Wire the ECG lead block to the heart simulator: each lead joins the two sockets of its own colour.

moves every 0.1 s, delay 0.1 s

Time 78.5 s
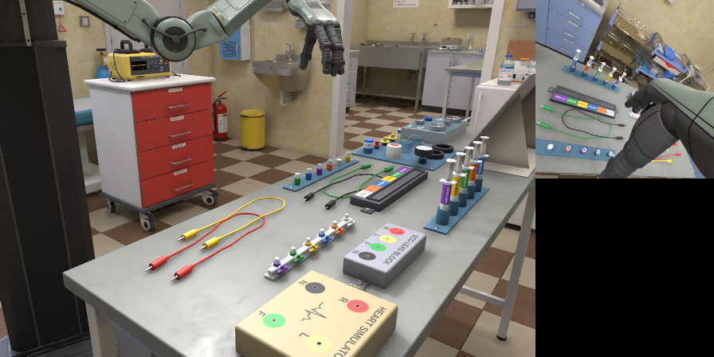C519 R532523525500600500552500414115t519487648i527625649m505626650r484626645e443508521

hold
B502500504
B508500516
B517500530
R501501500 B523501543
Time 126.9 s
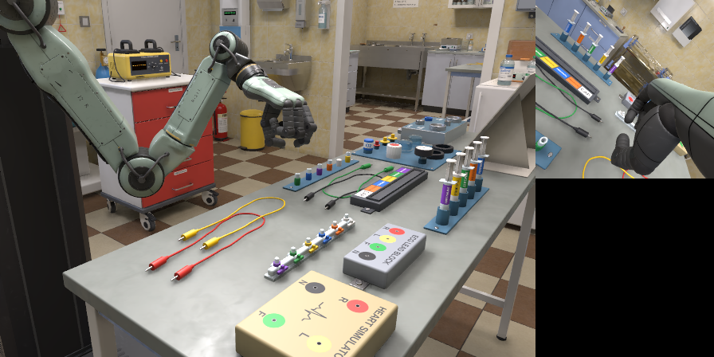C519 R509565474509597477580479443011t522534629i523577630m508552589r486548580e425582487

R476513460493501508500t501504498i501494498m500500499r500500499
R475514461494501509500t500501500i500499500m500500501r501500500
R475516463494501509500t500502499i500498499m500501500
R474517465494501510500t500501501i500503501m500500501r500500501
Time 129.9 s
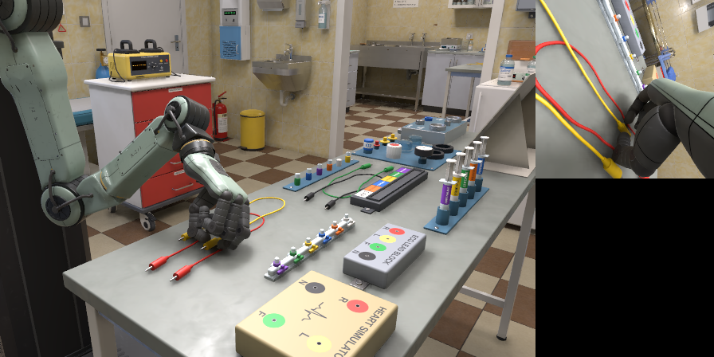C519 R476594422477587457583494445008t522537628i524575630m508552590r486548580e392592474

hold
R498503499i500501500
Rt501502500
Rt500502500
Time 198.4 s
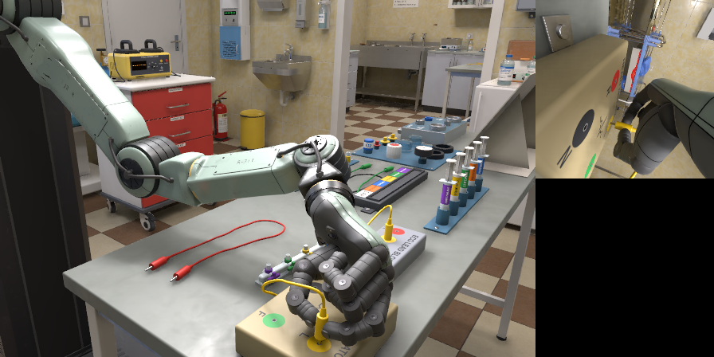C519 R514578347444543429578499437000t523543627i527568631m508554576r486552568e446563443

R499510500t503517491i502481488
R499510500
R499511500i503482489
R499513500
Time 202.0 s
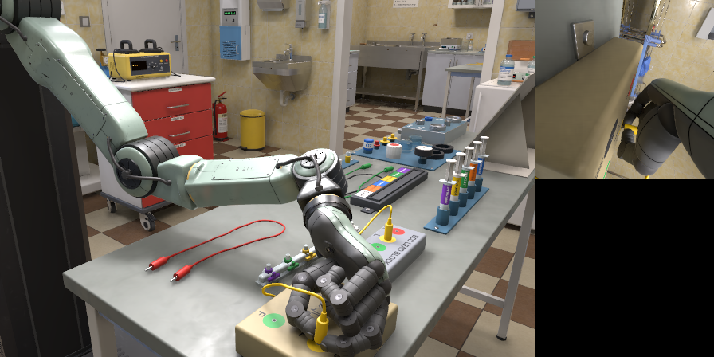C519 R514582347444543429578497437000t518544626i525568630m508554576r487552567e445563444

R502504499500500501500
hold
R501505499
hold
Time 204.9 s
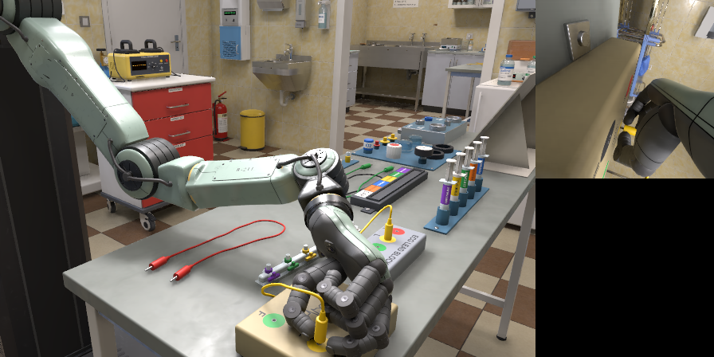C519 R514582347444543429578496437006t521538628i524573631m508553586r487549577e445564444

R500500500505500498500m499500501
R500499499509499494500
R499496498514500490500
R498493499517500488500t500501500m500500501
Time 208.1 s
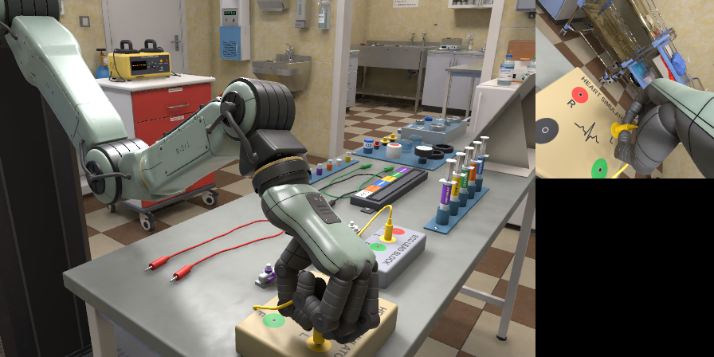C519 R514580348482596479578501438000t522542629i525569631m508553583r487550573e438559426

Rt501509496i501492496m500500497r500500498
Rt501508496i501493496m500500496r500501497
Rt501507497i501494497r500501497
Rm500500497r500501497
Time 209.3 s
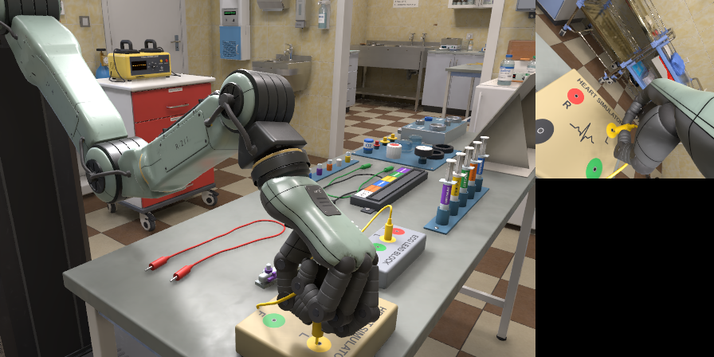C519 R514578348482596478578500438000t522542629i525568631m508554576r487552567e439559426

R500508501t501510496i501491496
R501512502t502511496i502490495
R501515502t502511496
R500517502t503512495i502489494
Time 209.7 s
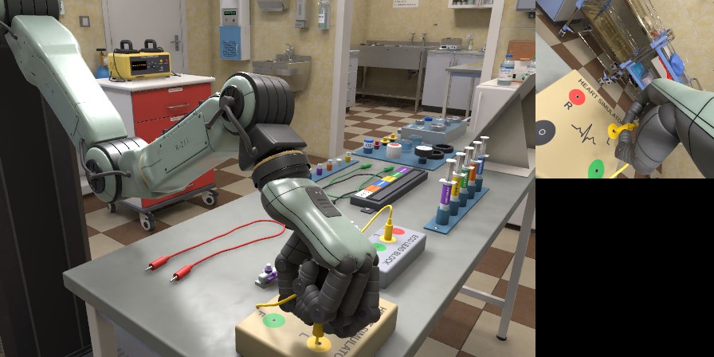C519 R515580349483596478578500438000t521543628i525568631m508554576r487552567e438559427

R500511500
hold
Rt501505498i500496499
Rt501505498
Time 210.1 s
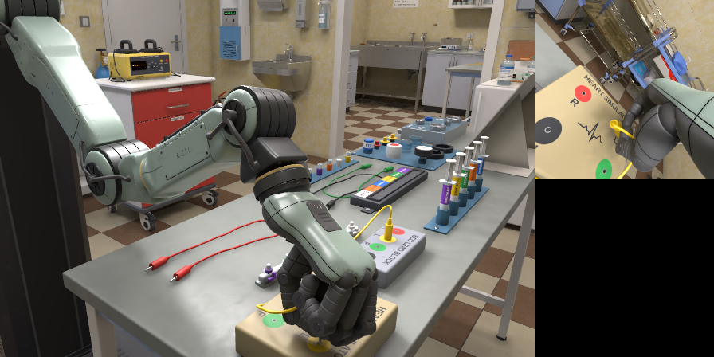C519 R514583349482596478578501438000t522548626i526562628m508554576r487552567e438560427

Rt500498502i499503503m500498514r500496512
Rt501501502i500499502
Rt501503501i500498501
Rt501504501i501496500
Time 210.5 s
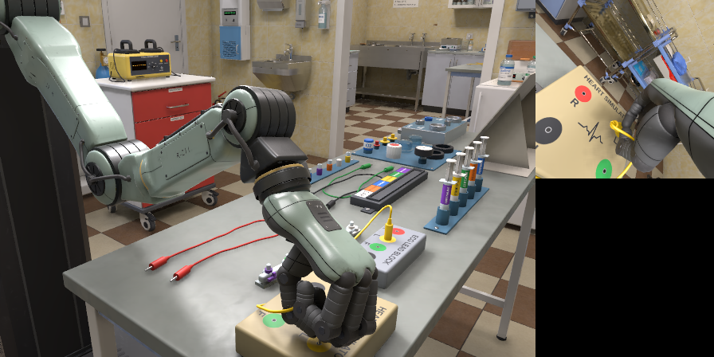C519 R514583349482596478578500438000t522547629i525563630m508552589r487548579e438560427

Rt501504500i501496499
Rt501505500
Ri500500499
R501501500t501506499
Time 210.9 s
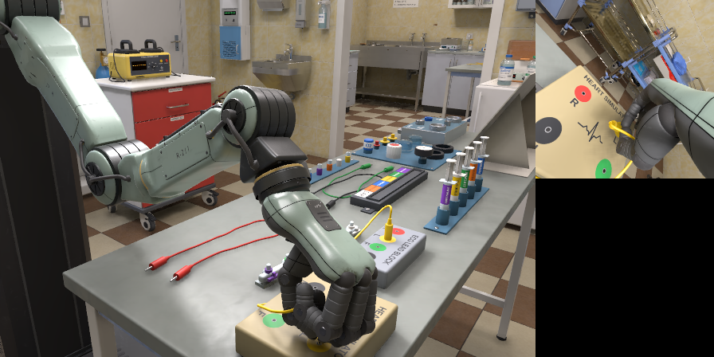C519 R514583349482596478578500438000t521549630i526562631m508552590r487548579e438560427

R501500500t502503498i500496498
R501499500t502504497i501493497m500500497r500501498
Rt502505496i501492496m500499496r500500496
Rm500500496
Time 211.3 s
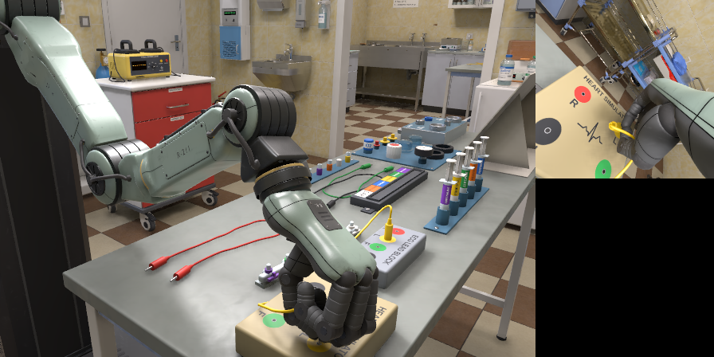C519 R515582349482596478578501438000t520549629i525562631m508552587r487549577e438560427

Rt502507496i501493496m500500496r500500497
Rt503508496m500500496r500501497
Ri502492496m500500496r500501497
Rt503509495i502492495m500500497r500501497
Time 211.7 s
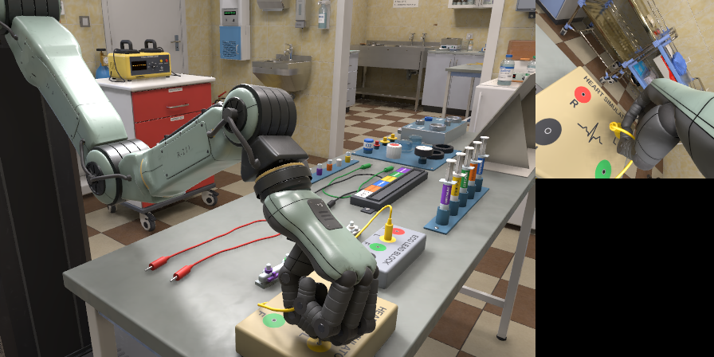C519 R515582349482596478578501438000t521549629i526562631m508552582r487549573e438560427

hold
Rt502502497i499499497m500500502r500500501
Rt501492500i497509500m500500507r500499506
Rt501487502i497515501m500500508r500499507
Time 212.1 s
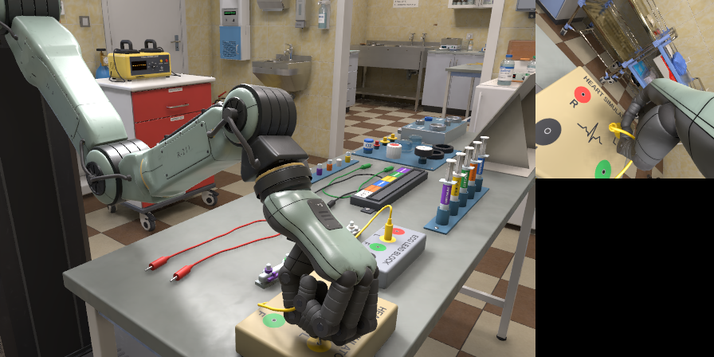C519 R515582349482596478578501438000t521547628i525564629m508552584r487549574e438560427

Rt501486502i498513501m500501506r500499506
Rt501491500
Rt501498499
Rt500501499
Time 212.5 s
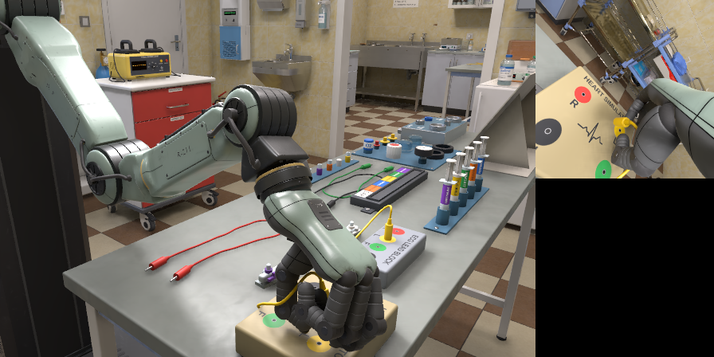C519 R515582349482596478578501438012t523534629i523577630m508553589r487548580e438560427

hold
R500499500
hold
R500499500
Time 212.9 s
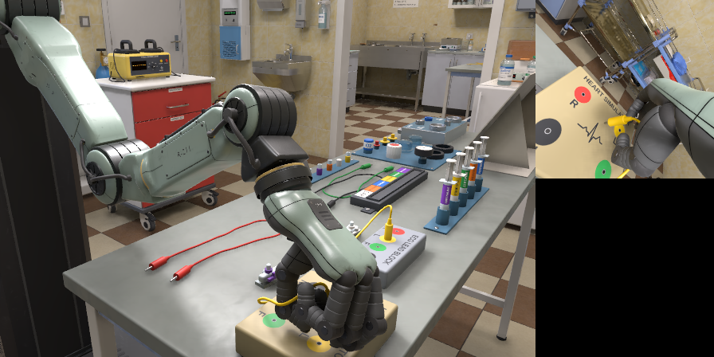C519 R515582349482596478578501438011t522535629i523577630m508553589r487548580e438560427

R500499500
hold
hold
hold
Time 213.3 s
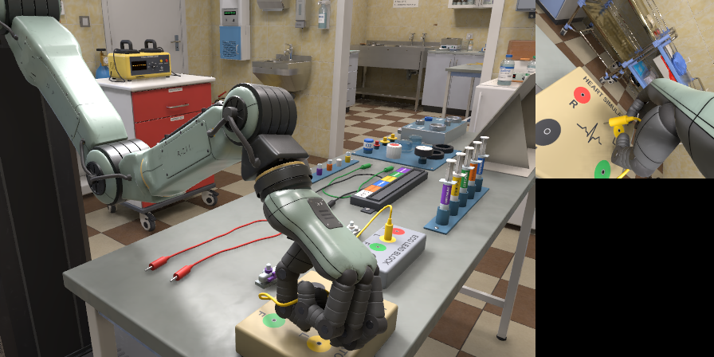C519 R515582349482596478578501438011t522535629i523577630m508553589r487548580e438560427

hold
R500499500
hold
R499499500
hold
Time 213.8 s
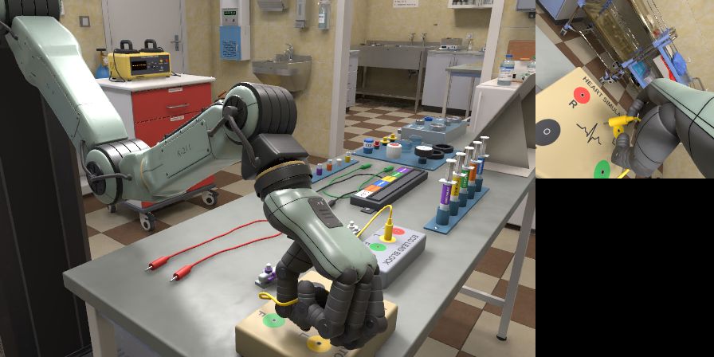C519 R515582349482596478578501438011t522535629i523577630m508553589r487548580e438560427

hold
R500499501
R500499503
R501498504
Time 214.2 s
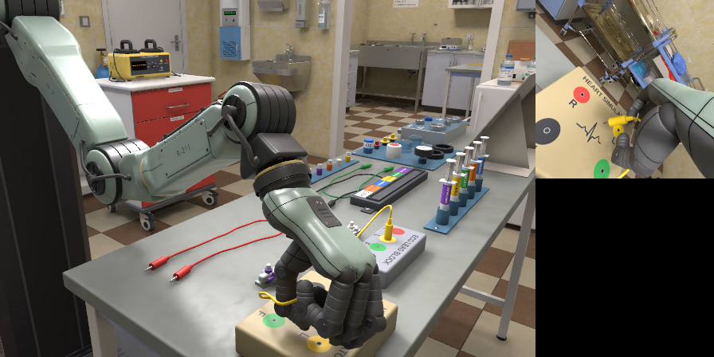C519 R515581349482596478578501438011t522535629i523577630m508553589r487548580e438560427

R501498505
R502497505
R502498505
R502498504
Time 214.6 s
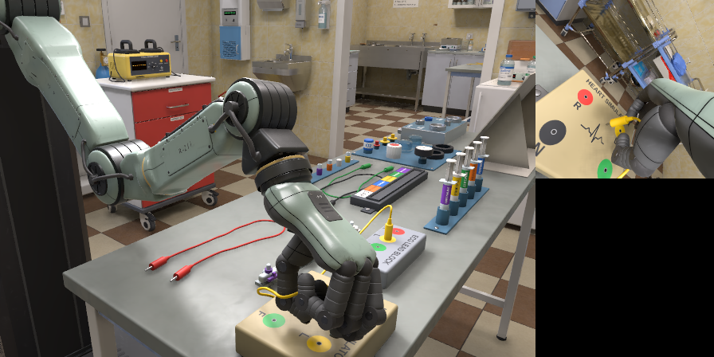C519 R515580351482596478579500438011t522535629i523577630m508553589r487548580e439560428

R502498503
R501499502
hold
hold
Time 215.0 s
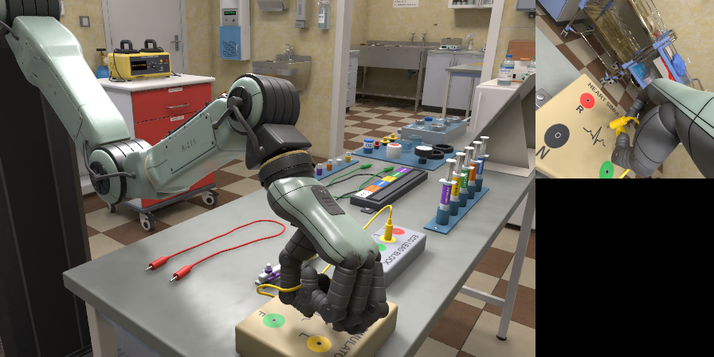C519 R516580352482596478578501438011t522535629i523577630m508553589r487548580e439560429

hold
hold
R499499499501500499500t500496500i500504500
R499499498502500498500t500493500i499507500
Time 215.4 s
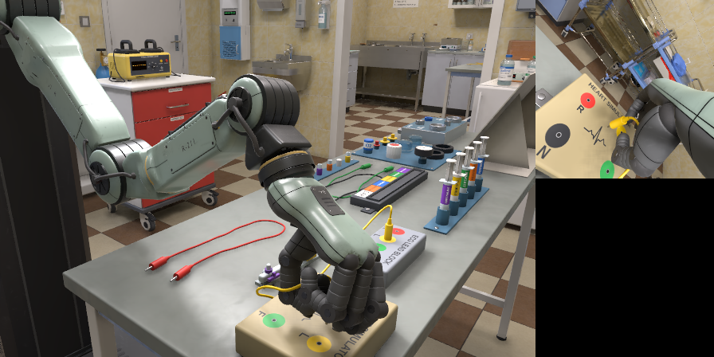C519 R516580352482596479579501438011t522535628i523577630m508553589r487548580e439560429

R498499496504500497500t500490500i499510500
R497499495505500496500t499490503i498510502
R496498495505500496500t496490509i497510508
R496498495506500495500t496491511i498509510
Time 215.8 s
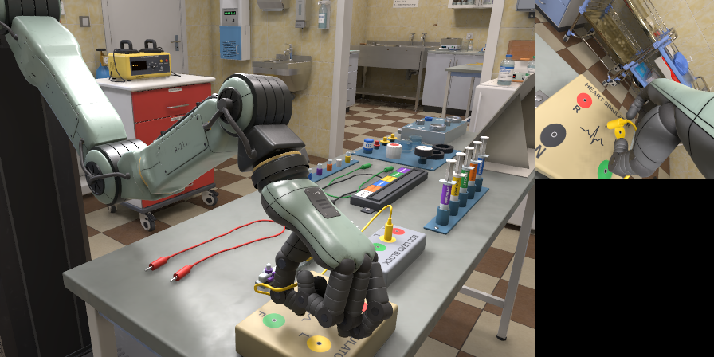C519 R515580351487598485579501438029t522523631i522590632m508553589r487548580e437559426

R496498494506500495500t498494507
R496498494506500495500
R496498495506500495500t500499501
R497499496505500496500t500500501
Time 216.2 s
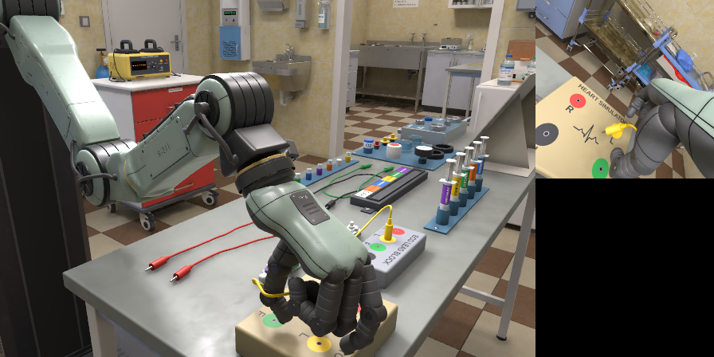C519 R514579349494600493579500438040t519516640i520597641m508553589r487548580e435558422

R498499498503500498500i499500501
hold
R500500500
hold
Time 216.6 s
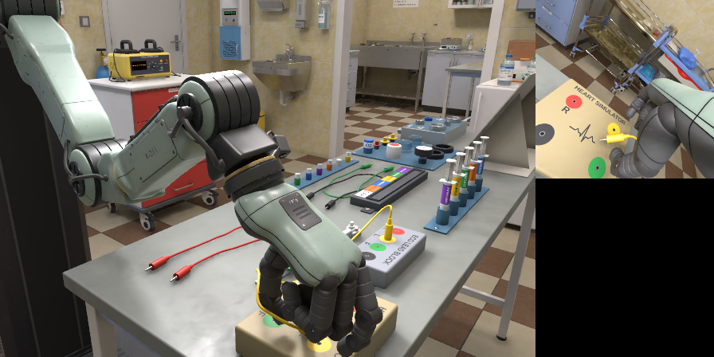C519 R513579348497600497579501438040t519516641i519597642m508553589r487548580e434558421

hold
hold
hold
hold
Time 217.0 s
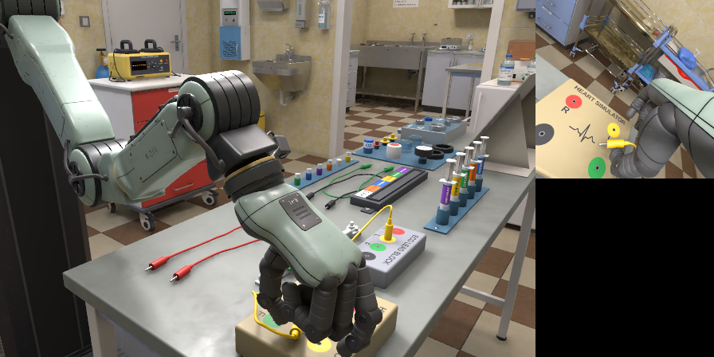C519 R513579348497600497579501438040t519516641i519597642m508553589r487548580e434558421

hold
hold
R498500501501498499500t501503494i501497495
R497500502501495498500t502506488i502493489
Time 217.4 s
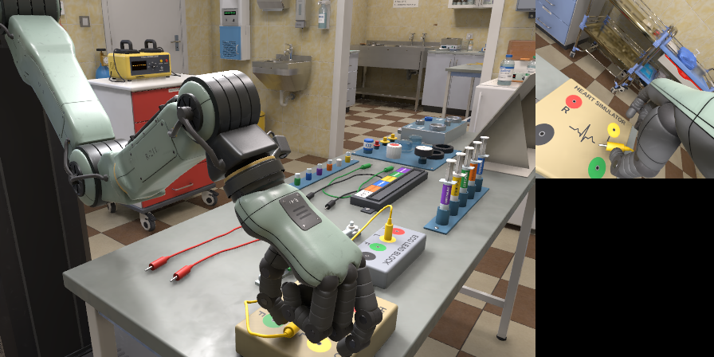C519 R513579348497600497579501439040t519516640i519597642m508553589r487548580e434558420

R495500502502492498500t503509490i503491490
R493500502503491497500t502509494i502491494
R492500503504490497500t501510498i501491498
R492501503504489497500i500495500
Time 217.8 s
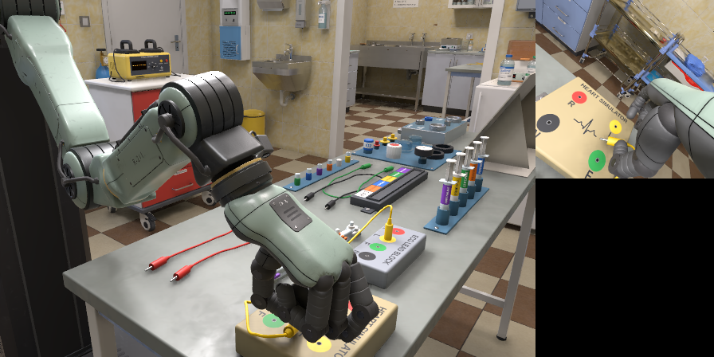C519 R511579350501600501586499449023t522527629i523585630m508553589r487548580e430559418

R494500502503490497500t500504500i500495500
R495501502502492497500t500500501i500497500
R496502502502494498500t500500501
R497503502502495499500t500502500i500499500
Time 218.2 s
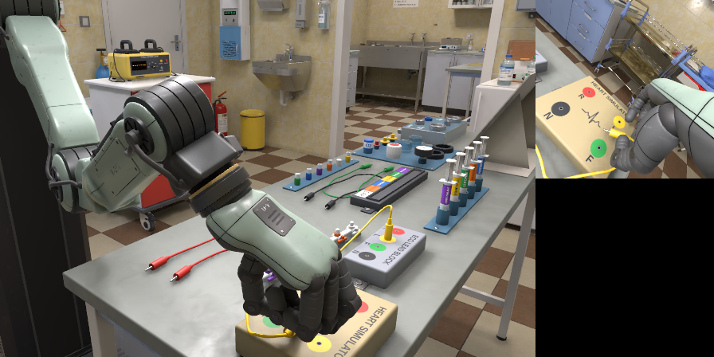C519 R508579351505600505592497461015t522532629i523579630m508553589r487548580e427559416

R498504501t501504497i501495498m500500499r500500499
R499506500t500500499i500499500m500499500r500501500
R500507500t500502499i500498499
R500505500t500500501i500502501m500500501
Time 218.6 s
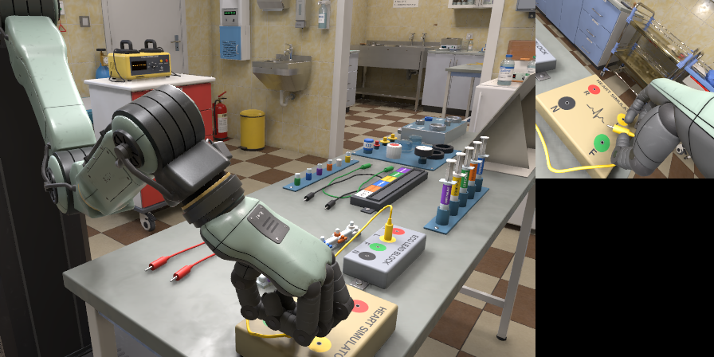C519 R508581351505600507593497464011t522534628i524576630m508552589r487549579e427560416

R500503500
Rr500499500
hold
hold
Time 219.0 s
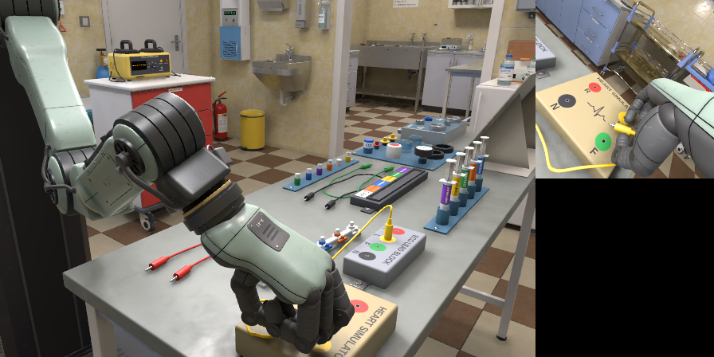C519 R508582351505600507593497464011t523535629i524578630m508553590r487548580e426560416

R500501500
R500503500499501500500
R500504500
R500503500
R499502500
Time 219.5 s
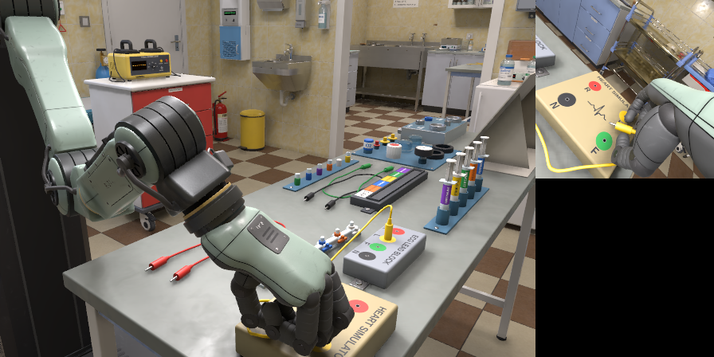C519 R508584351505600506593497463011t523535629i524578630m508553590r487548580e426561417

hold
R500500500
hold
Rt500502500i500499500
Rt500505500i500495500
hold
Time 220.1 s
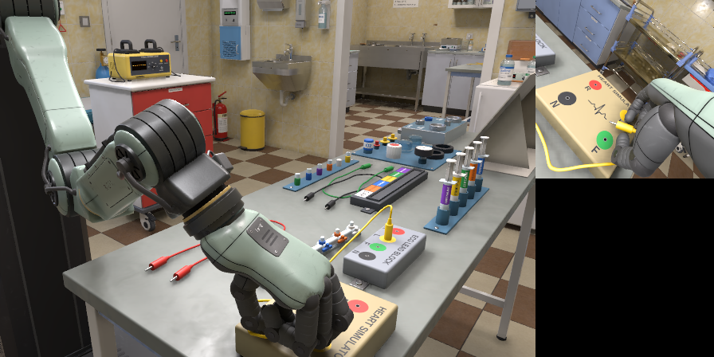C519 R508584351505600506593497463010t523536629i524577630m508553590r487548580e426561417

Ri500495500
Ri501495500
Ri501495500
Rt500502500i501495500
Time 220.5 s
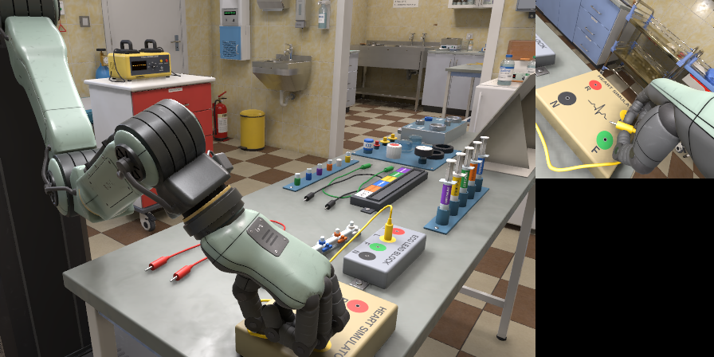C519 R508584351505600506593497463003t523540629i524570631m508553590r487548580e426561417

Rt500501499i500499499
Rt501506497i501495497m500500497r500501497
Rt501510495i502491495m500499496r500500496
Rt501511495i502490495m500500496
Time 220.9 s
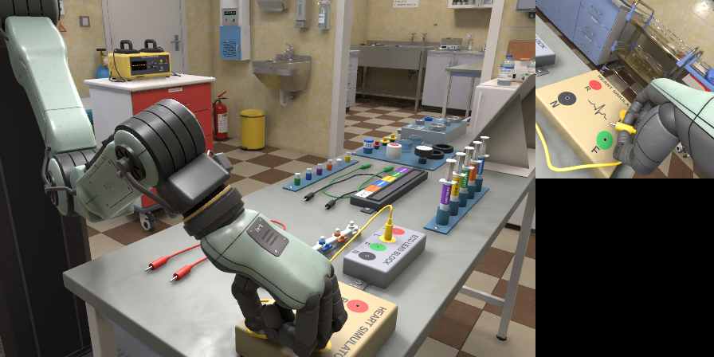C519 R508584351505600506593497463000t523541628i525568630m508552587r487549577e426561417

Rt501512495i501489494m500500496r500500497
Rm500500496r500500497
Rm500500496r500500497
Rm500500496r500501497
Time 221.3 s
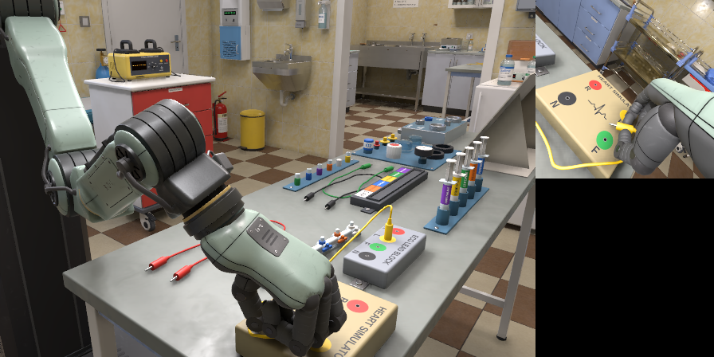C519 R508584351505600506593497463000t522542628i525568630m508552583r487548574e426561417

R500499500m500500496r500501497
R500496500
R501492500499500501500m500501497r500501497
R502488500497500502500
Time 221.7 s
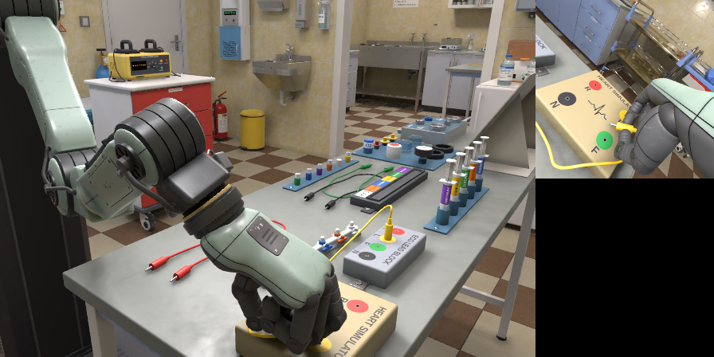C519 R508583351505600505593497463000t522542628i525568630m508552578r487549570e427561417

R503487500495501503500
R504489499491502504500m500501499r500502499
R505492500487503506500
R504494500485504507500
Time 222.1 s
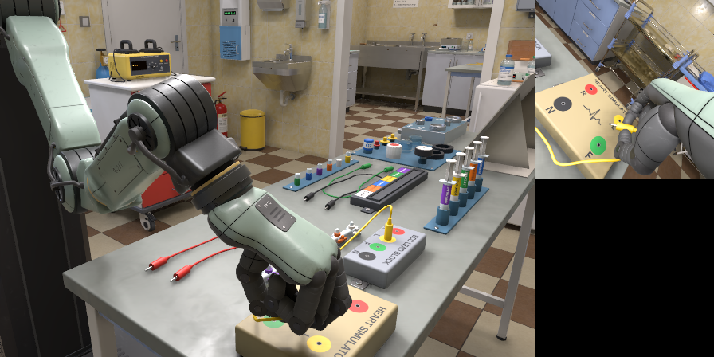C519 R509578350500600495592498461000t522542628i525568630m508554576r487551568e430560420

R504495501485504507500
R504497500485503507500
R504497500485503507500
R503498500485504507500
